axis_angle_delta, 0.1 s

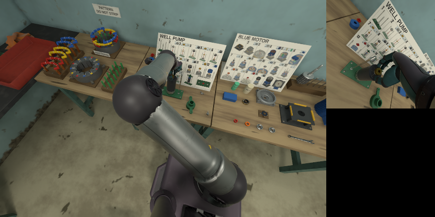R 551 281 174, -1 -14 -99, 100 4 -2, 29, tips 15 24 125, 24 69 125, 6 69 125, -10 40 65, -21 39 58. Base. Head 17 61. Camera 4 175 777, 46 14 -88, 29 -96 0

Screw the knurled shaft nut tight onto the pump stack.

position: 0.0 0.1 0.1; rotation: 0.03 -0.03 1.00 22.1; gripper: 2.9; thumb: 0.0 0.0 0.0; index: 0.0 0.0 0.0; middle: 0.0 0.0 0.0; ring: 0.0 0.0 0.0; little: 0.0 0.0 0.1
base: 0.0 0.0 0.0
